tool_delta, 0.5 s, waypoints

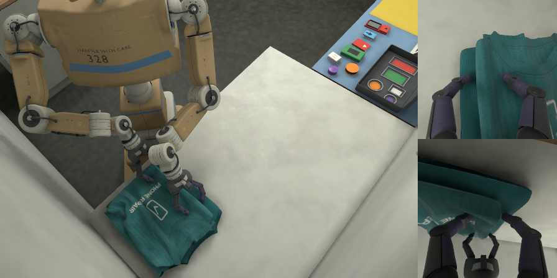R -262 1106 486, 43 80 -41, 58 9 81, 53, tips 0 -35 146, 0 35 146. L -119 1107 360, 37 81 -46, -70 -8 -71, 57, tips 0 37 146, 0 -37 146. Base. Camera 1163, -5 87 49, 100 6 0

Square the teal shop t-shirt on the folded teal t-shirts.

R501496502501500499489t500506500i500494500 L499504502499500499489t500494500i500506500
